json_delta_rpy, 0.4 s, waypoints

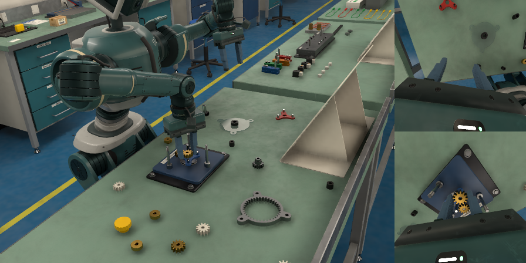R 349 -133 72, 1 0 -100, -50 -87 0, 32. L 271 324 190, 19 -7 -98, -35 -94 0, 61. Base. Camera 929 -966 669, -48 74 -46, 85 51 -6

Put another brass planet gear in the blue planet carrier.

{"right": {"position": {"x": 0.1, "y": 1.3, "z": -10.6}, "rotation": {"roll": 0.3, "pitch": -0.4, "yaw": -0.5}, "grip": 0.24}}
